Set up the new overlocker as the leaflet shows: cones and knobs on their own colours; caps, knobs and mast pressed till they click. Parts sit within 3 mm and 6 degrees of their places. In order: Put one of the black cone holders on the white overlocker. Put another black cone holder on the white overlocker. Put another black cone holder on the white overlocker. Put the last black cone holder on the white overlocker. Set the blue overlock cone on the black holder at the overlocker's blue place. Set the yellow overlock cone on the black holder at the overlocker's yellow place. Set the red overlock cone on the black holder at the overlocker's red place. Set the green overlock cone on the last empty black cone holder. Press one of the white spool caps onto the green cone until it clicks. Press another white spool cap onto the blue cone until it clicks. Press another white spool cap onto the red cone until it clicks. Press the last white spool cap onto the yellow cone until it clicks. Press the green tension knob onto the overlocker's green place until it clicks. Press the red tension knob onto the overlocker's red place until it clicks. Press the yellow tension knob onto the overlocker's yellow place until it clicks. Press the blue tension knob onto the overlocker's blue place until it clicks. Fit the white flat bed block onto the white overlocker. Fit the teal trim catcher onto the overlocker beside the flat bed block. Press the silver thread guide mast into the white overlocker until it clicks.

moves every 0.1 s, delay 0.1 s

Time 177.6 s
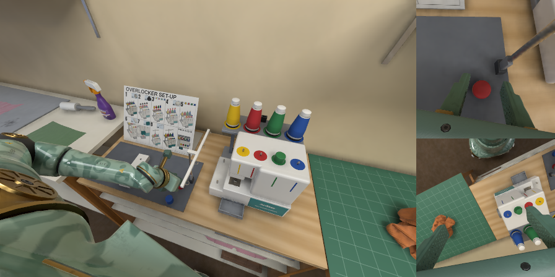C544 R557504273500600500413500549110e595480218 L467647340532582547583499445044e386568306 E530545

L500518499
L500515499
L500509499
hold
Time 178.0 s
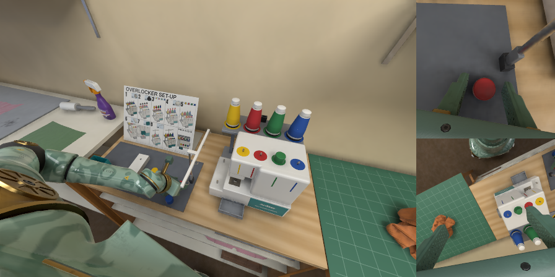C544 R558504273500600500413500549110e595480218 L467655340532582548583499445048e388573305 E530545

hold
hold
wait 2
L500499500501500501460
L500499500501500501460
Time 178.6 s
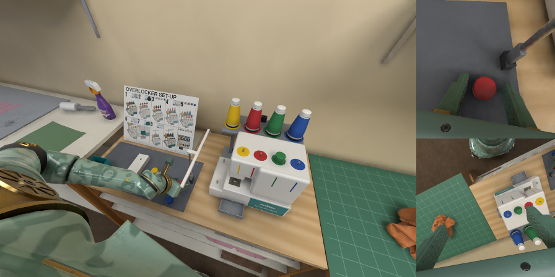C544 R558504273500600500413500549110e594480218 L467656339532582548583499445048e388573305 E530545

L500500499500500500469
L500500500
L500491501500501500500
L500477501500502500500
